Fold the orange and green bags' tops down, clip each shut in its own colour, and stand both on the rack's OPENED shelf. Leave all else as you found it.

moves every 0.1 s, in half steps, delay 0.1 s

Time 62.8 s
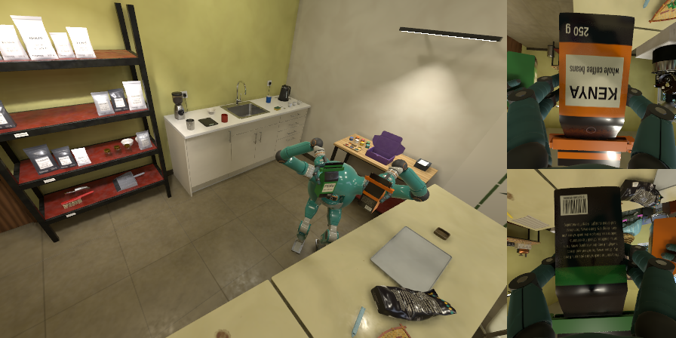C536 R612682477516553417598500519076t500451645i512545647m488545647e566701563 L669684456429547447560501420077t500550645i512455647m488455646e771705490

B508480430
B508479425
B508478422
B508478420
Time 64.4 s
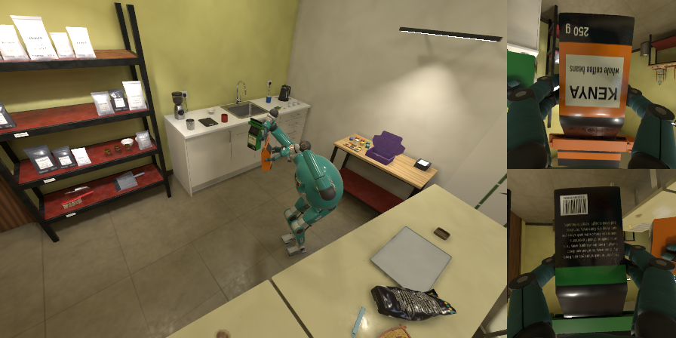C536 R517682595445553436576500435076t500451645i512545647m488545647e556701684 L536684537415547522475501403077t500550645i512455647m488455646e625705478

B504489461
B504491470
B503494478
B502496486
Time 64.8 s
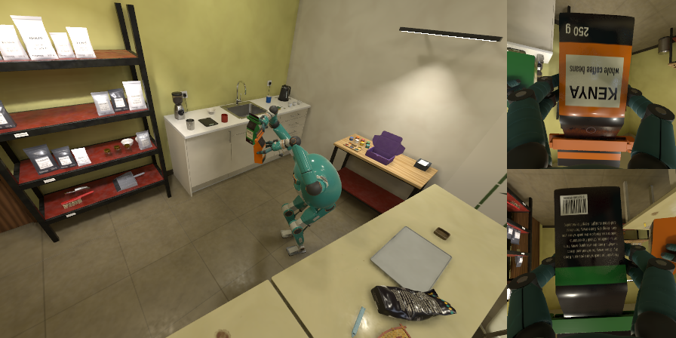C536 R514682614438553442568500427076t500451645i512545647m488545647e563701700 L526683555418547531465500407077t500550645i512455647m488455646e606705487

hold
hold
hold
hold
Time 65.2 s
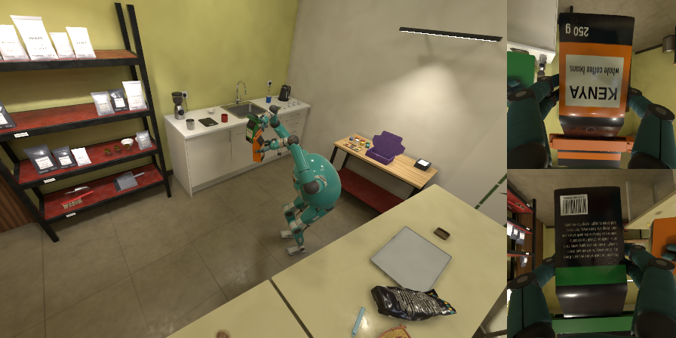C536 R514682617437553443567500426076t500451645i512545647m488545647e564701703 L525683557418547533463501407077t500550645i512455647m488455646e603705489

hold
hold
B501500500
B505501501
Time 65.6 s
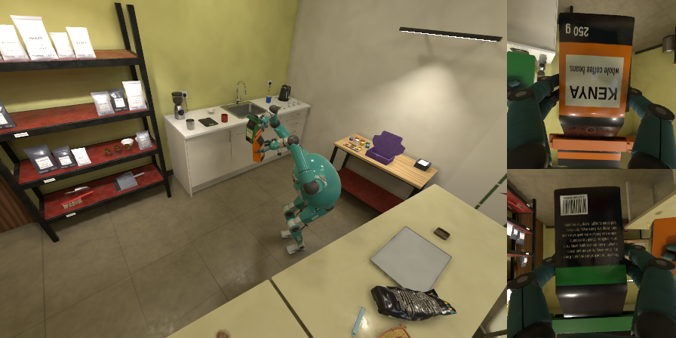C536 R514682617437553443567500426076t500451645i512545647m488545647e564701703 L525683557418547533463501407077t500550645i512455647m488455646e603705489

B511502502
B518504503
B524505505
B530507506
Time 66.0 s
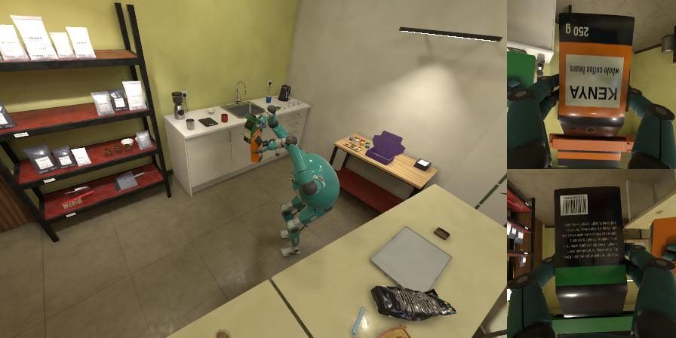C536 R509682614437553443567500426076t500451645i512545647m488545647e560701701 L521683554418547532464500407077t500550645i512455647m488455646e599705487

B535508507
B541509507
B546510509
B550511510
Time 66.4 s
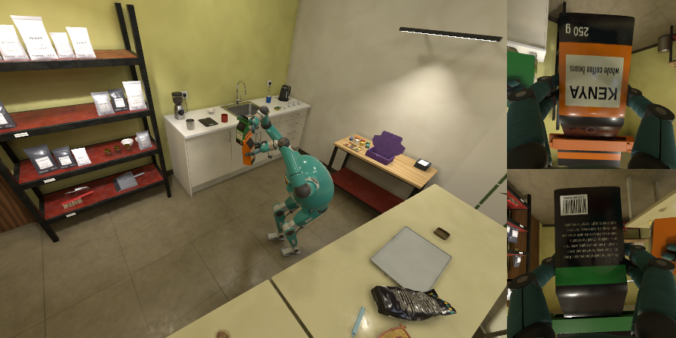C536 R493682604439553442569500428076t500451645i512545647m488545647e544701693 L507683545417547530466500406077t500550645i512455647m488455646e588705480

B554511510
B558512511
B562514512
B565514512
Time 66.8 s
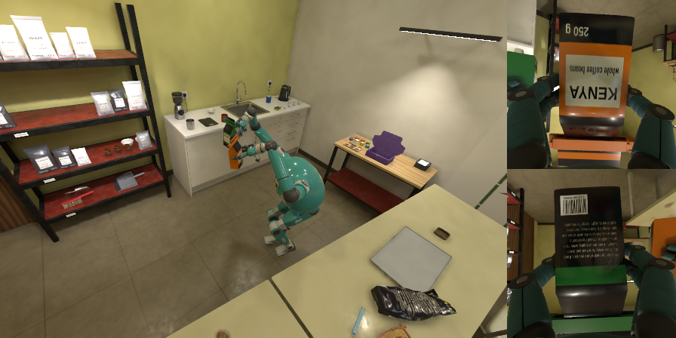C536 R470682589441553440571500430076t500451645i512545647m488545647e519701680 L486683530416547528469500405077t500550645i512455647m488455646e570705469

B567515512
B568515513
B570515514
B570516514
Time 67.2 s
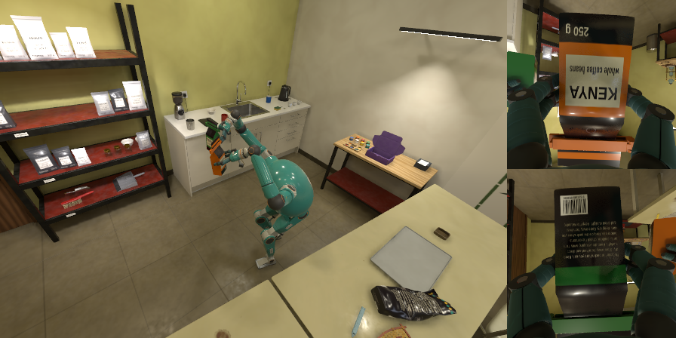C536 R443682570443553437574500433076t500451645i512545647m488545647e489701663 L461683512415547524473501404077t500550645i512455647m488455646e547705454

B571516514
B571516513
B570515513
B568515513
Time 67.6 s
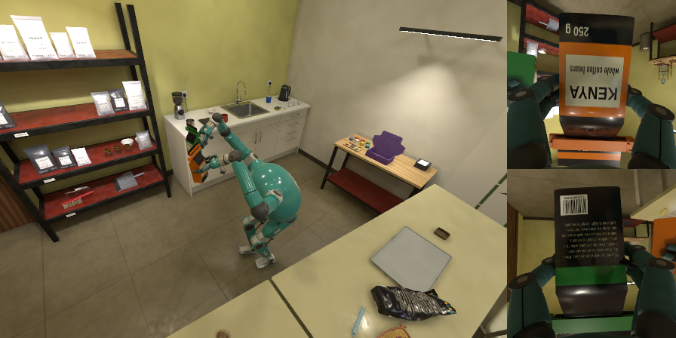C536 R416682549446553435577500436076t500451645i512545647m488545647e458701644 L436683491414547521477501403077t500550645i512455647m488455646e525705437

B566514513
B563514512
B560513511
B557512511
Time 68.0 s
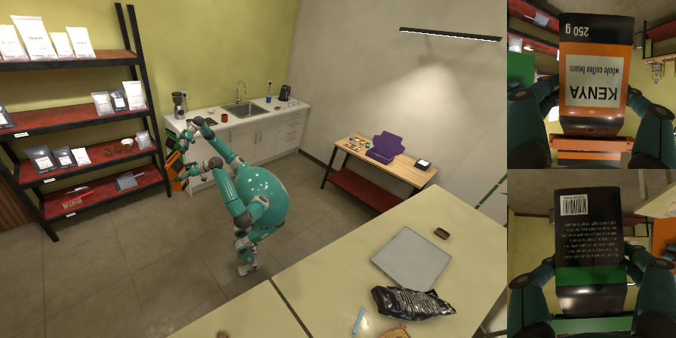C536 R391682528448553433579500439076t500451645i512545647m488545647e429701625 L413684472414547518480501402077t500550645i512455647m488455646e504705421

B553512510
B549511509
B544509508
B539508508
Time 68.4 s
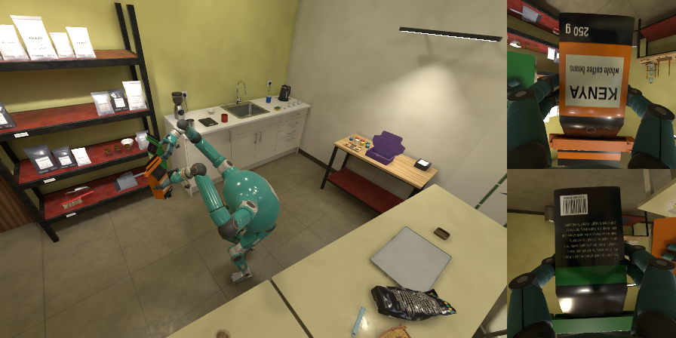C536 R372682511450553432581500441076t500451645i512545647m488545647e406701608 L396684455413547515483501401077t500550645i512455647m488455646e488705407

B533507507
B527506505
B521505504
B516503503
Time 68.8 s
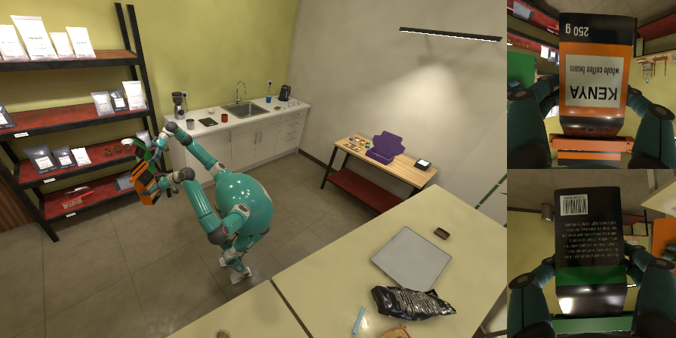C536 R361682501452553431582500443076t500451645i512545647m488545647e392701597 L386684445413547514485501401077t500550645i512455647m488455646e478705398

B510502502
hold
B505502497
B513503493
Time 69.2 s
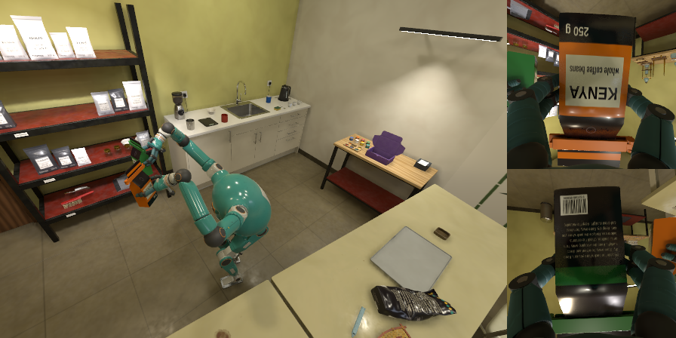C536 R358682498452553430582500443076t500451645i512545647m488545647e388701594 L383684443413547513485501401077t500550645i512455647m488455646e475705395

B524506489
B534508485
B542510481
B548512478
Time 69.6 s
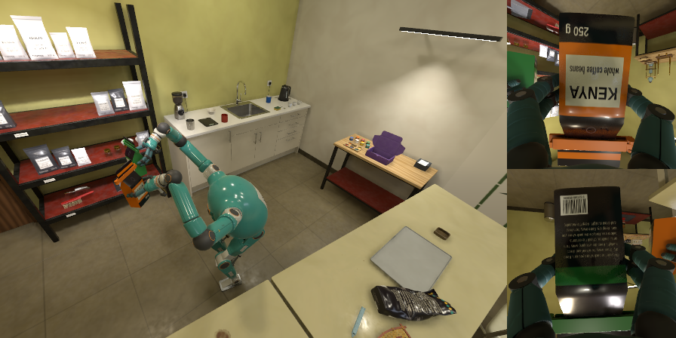C536 R348682496449553432580500440076t500451645i512545647m488545647e382701592 L371683440413547516482501402077t500550645i512455647m488455646e463705390

B554513475
B559514473
B563515471
B565516470
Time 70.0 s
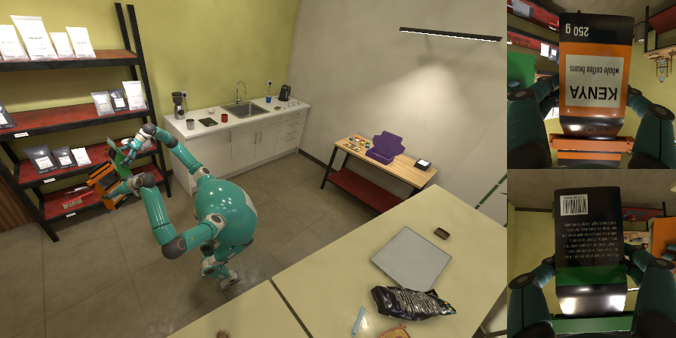C536 R326682493444553436575500434076t500451645i512545647m488545647e369701585 L345683435415547523474501403077t500550645i512455647m488455646e434705378

B567516469
B566515469
B565515470
B562515471
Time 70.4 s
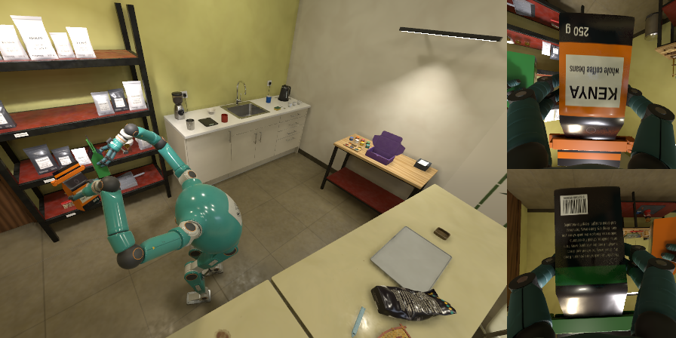C536 R300682491438553442569500427076t500451645i512545647m488545647e351701579 L313684432417547531465501406077t500550645i512455647m488455646e397705367

B558514473
B552512476
B545511479
B538509482
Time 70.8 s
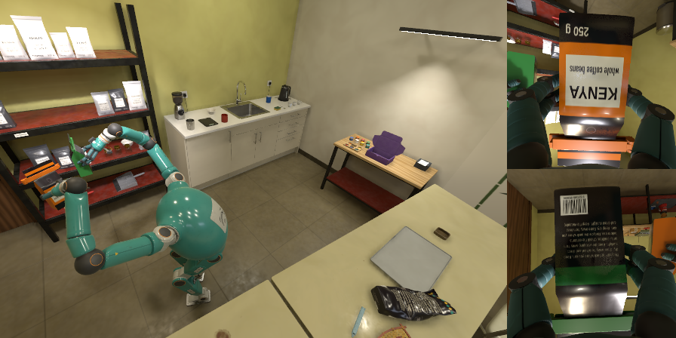C536 R277682491434553447563500422076t500451645i512545647m488545647e335701575 L285684431420547537458501409077t500550645i512455647m488455646e363705360

B530508486
B521506490
B512503494
B505501496
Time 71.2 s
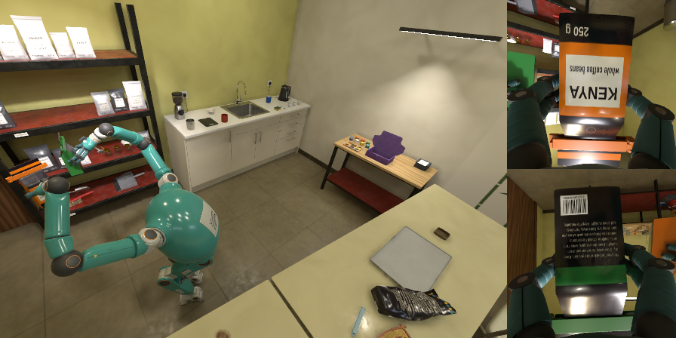C536 R266682492432553450560500420076t500451645i512545647m488545647e326701574 L272684432422547541454501411077t500550645i512455647m488455646e344705357

B505502492
B510505482
B517508470
B523511460
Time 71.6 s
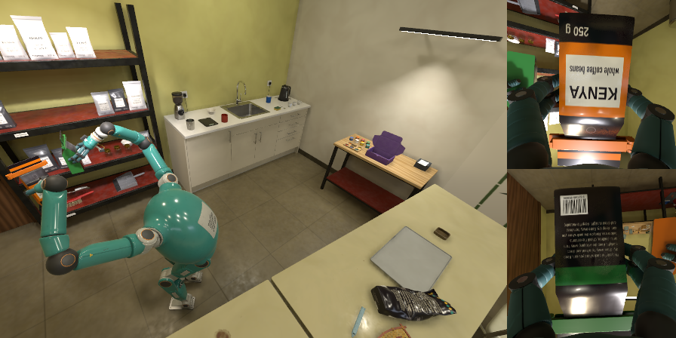C536 R265682497430553452556500417076t500451645i512545647m488545647e326701575 L269683436423547544451500413077t500550645i512455647m488455646e338705358

B529513450
B534515442
B538517435
B541518430
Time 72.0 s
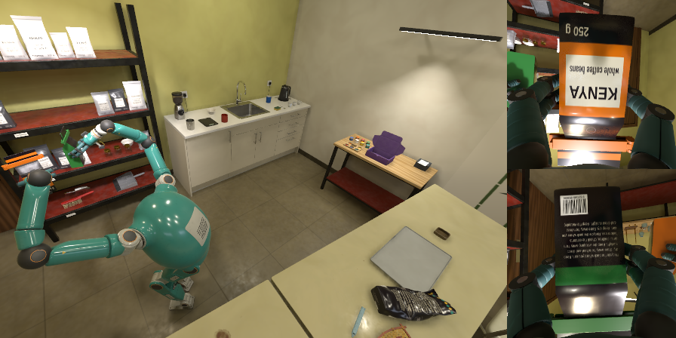C536 R257682511423553464543500410076t500451645i512545647m488545647e330701579 L251683451431547555438501422077t500550645i512455647m488455646e310705362

B544518425
B545519422
B545519422
B545519422
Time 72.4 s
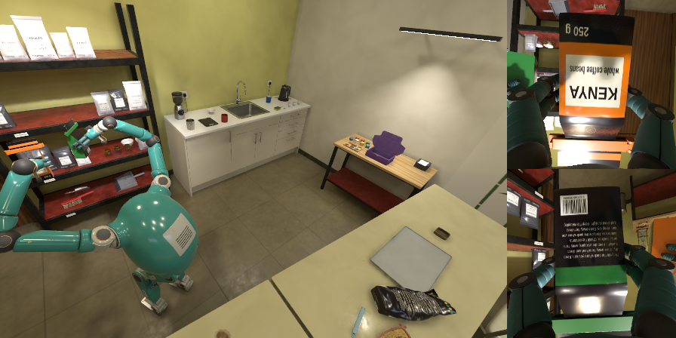C536 R251682535417553482521500402076t500451645i512545647m488545647e337701583 L231684477446547569421501438077t500550645i512455647m488455646e269705377

B544518424
B542517428
B538516434
B534515441
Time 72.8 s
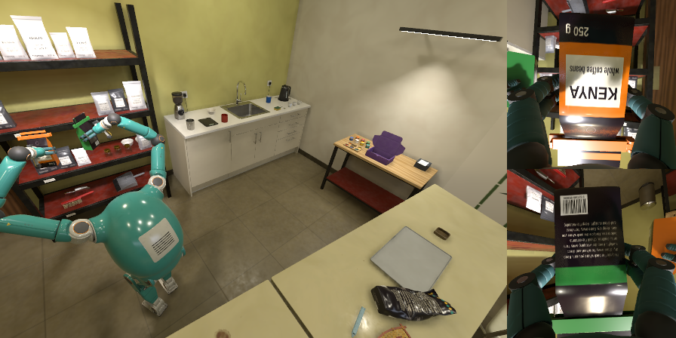C536 R250682559415553502498500400076t500451645i512545647m488545647e345701587 L218684507463547580409501457077t500550645i512455647m488455646e232705401

B530513448
B524511457
B518509467
B512506478
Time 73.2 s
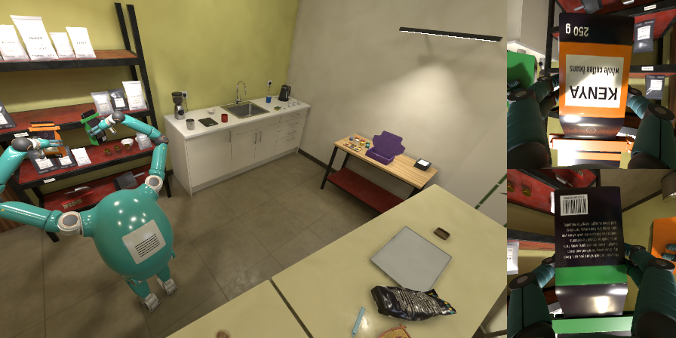C536 R252682574417553514483500401076t500451645i512545647m488545647e352701588 L213684528475547584404501471077t500550645i512455647m488455646e210705423

B506503489
hold
hold
hold
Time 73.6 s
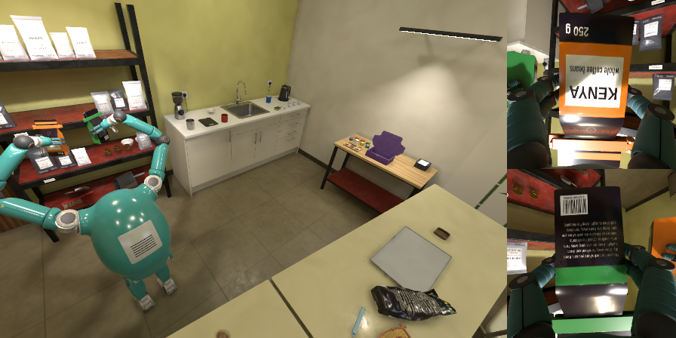C536 R254682577417553517480500402076t500451645i512545647m488545647e353701588 L213684532478547585403501474077t500550645i512455647m488455646e204705430

hold
hold
hold
hold
hold
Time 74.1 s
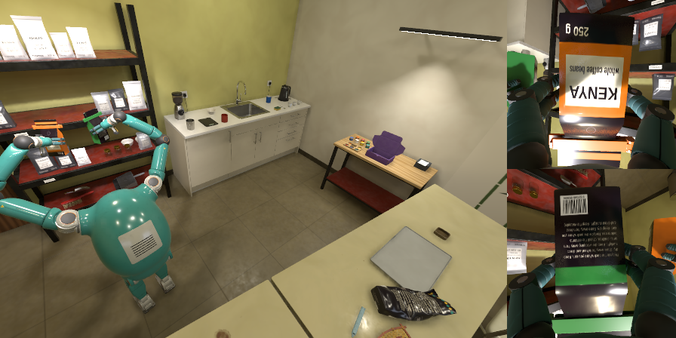C536 R254682577417553517480500402076t500451645i512545647m488545647e353701588 L213683532478547585403501474077t500550645i512455647m488455646e205705429

B504501499
B512503498
B520505497
B527506495
B534508494
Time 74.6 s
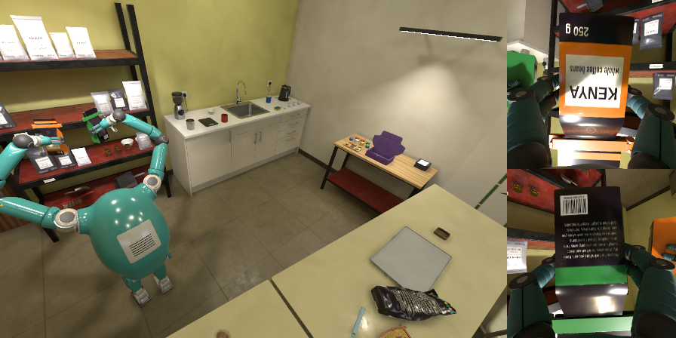C536 R251682579417553517480500402076t500451645i512545647m488545647e350701590 L210683535478547585403500475077t500550645i512455647m488455646e200705432

B541509493
B547510491
B553512490
B557513490
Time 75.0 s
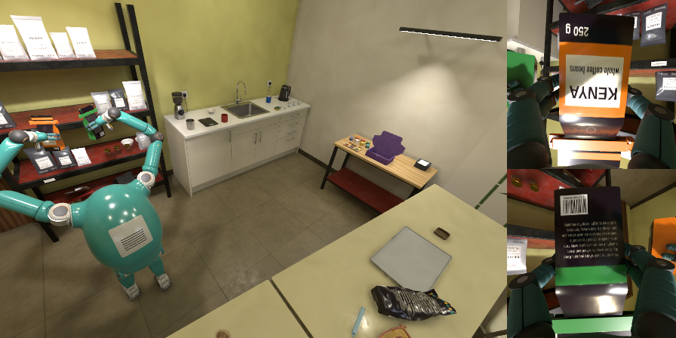C536 R238682590417553519478500403076t500451645i512545647m488545647e337701599 L196683547480547586403501477077t500550645i512455647m488455646e184705444

B561514489
B564514488
B567515488
B568515488
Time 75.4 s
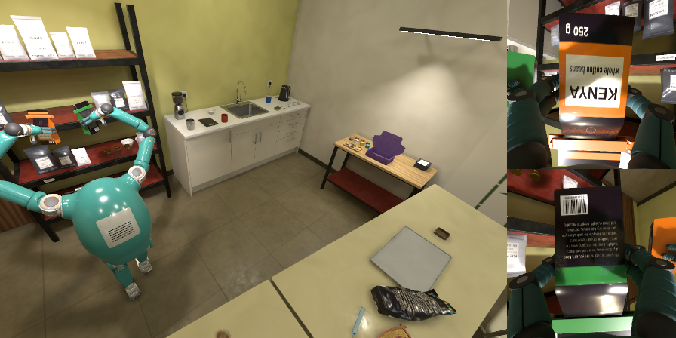C536 R219682607418553522474500403076t500451645i512545647m488545647e319701612 L175683565483547587402501480077t500550645i512455647m488455646e161705463

B569515488
B569515488
B568515488
B566515488
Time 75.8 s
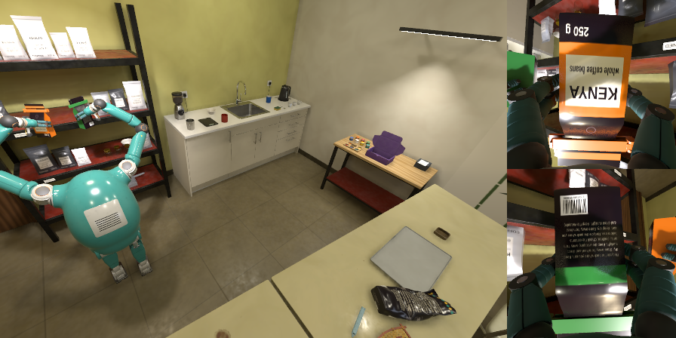C536 R197682628419553525471500404076t500451645i512545647m488545647e298701629 L152683587486547587401501484077t500550645i512455647m488455646e134705485

B563514488
B559513489
B555513490
B550512491
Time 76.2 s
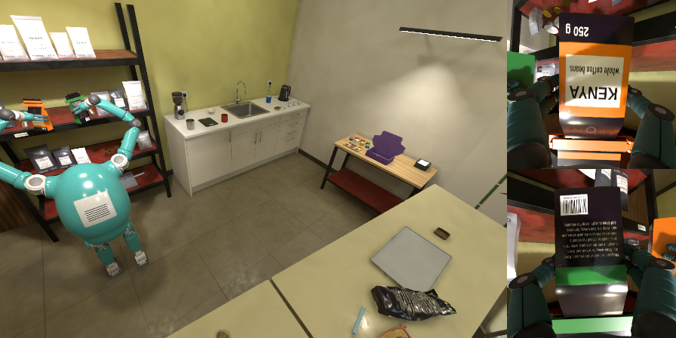C536 R179682647420553528467500405076t500451645i512545647m488545647e279701644 L132684608489547587401501487077t500550645i512455647m488455646e111705507

B544510492
B537508493
B531507495
B524505496
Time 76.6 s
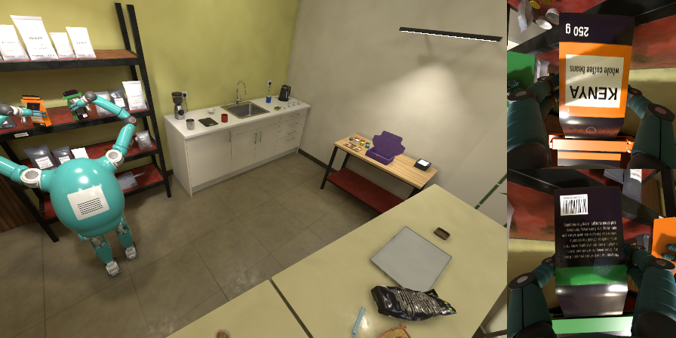C536 R165682661421553529465500406076t500451645i512545647m488545647e266701656 L118684623491547588401501490077t500550645i512455647m488455646e094705523

B516504497
B508502498
hold
hold
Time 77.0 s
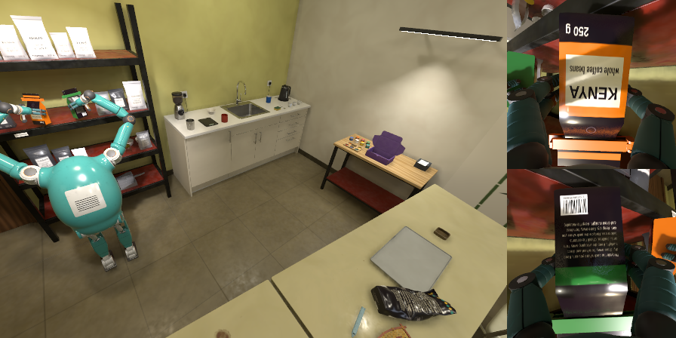C536 R161682667421553530464500407076t500451645i512545647m488545647e261701660 L113684629492547588400501491077t500550645i512455647m488455646e088705529

hold
hold
hold
R484498516e481506506 L488498517504500501500
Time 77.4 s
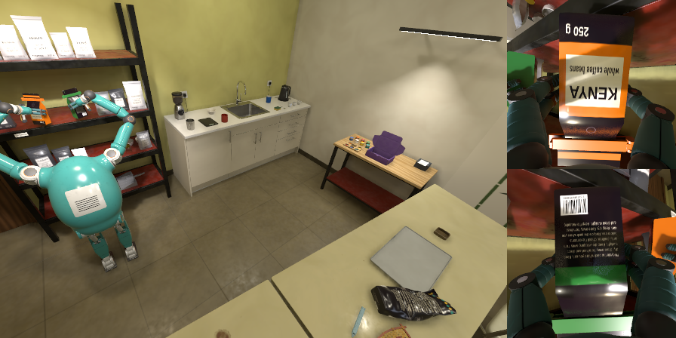C536 R161682666421553530464500407076t500451645i512545647m488545647e261701660 L113683629492547588400501491077t500550645i512455647m488455646e088705529

R468496531e465510511 L474494533508500501500
R455500544499500502500e458508511 L463496547511500499500
R452498549 L461494552513500500500
R452498549501500503500 L461494552514500503500
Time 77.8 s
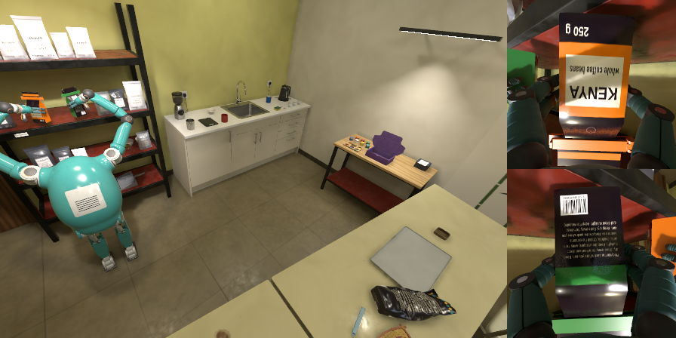C536 R155682672421553530464500407076t500451645i512545647m488545647e255703662 L108683635492543590400501491077t500550645i512455647m488455646e087706531

R455502546 L465496547514500503500
R465512535 L473508537
R475522523 L481520525504500499500
R487524513 L490524511
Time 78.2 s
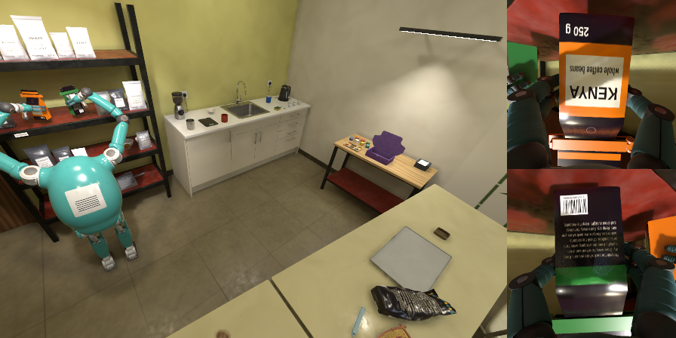C536 R145683682420552530464500407076t500451645i512545647m488545647e247703663 L100683646492535593400500491077t500550645i512455647m488455646e086709536

R496520505 L495520502502500501500
R500510500 L500510500
hold
hold
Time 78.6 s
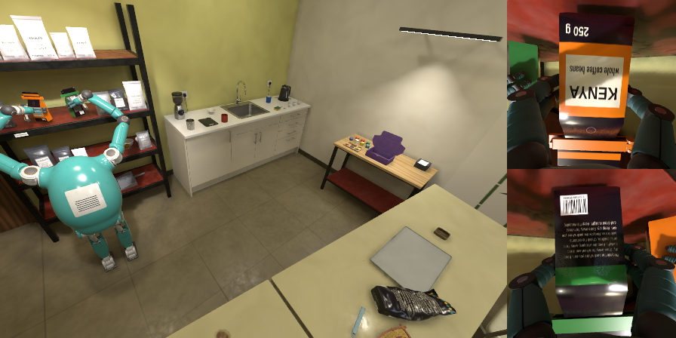C536 R143688684420552530464500407076t500451645i512545647m488545647e247706664 L099687648492534594400500491077t500550645i512455647m488455646e085712535

R503498499 L501500498
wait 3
R503498499 L501496498
hold
hold
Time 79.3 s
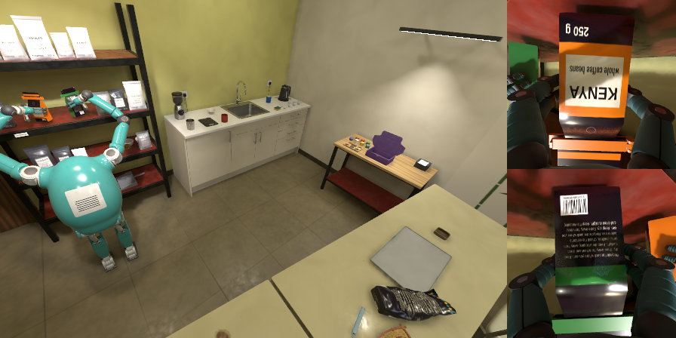C536 R144688684420552530464500407076t500451645i512545647m488545647e247706664 L099688648492534594400500491077t500550645i512455647m488455646e085712535

R501498498
hold
R501500498 L503502499
R501506498 L503506499
R503508499 L501506498
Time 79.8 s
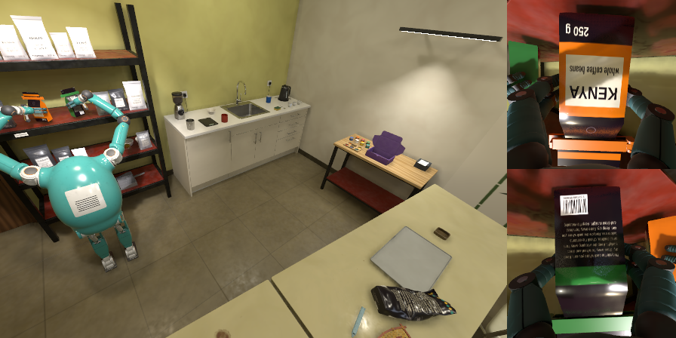C536 R144688684420552530464500407076t500451645i512545647m488545647e247706664 L099688648492534594400500491077t500550645i512455647m488455646e085712535

hold
L500500500
R500498500
hold
R500500500 L501502498
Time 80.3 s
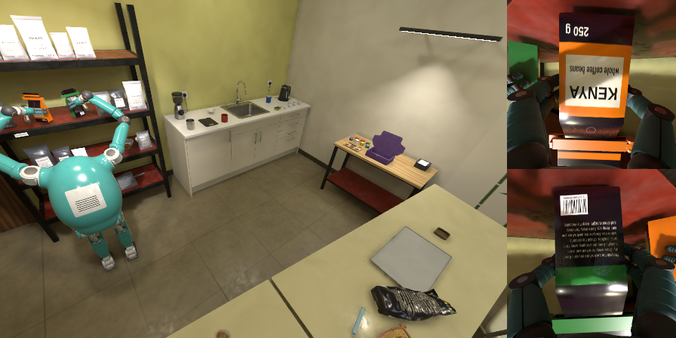C536 R144689684420552530464500407076t500451645i512545647m488545647e248706665 L099689648492534594400500491077t500550645i512455647m488455646e085712535

R501506498 L501506498
R501506498 L501506498
hold
hold
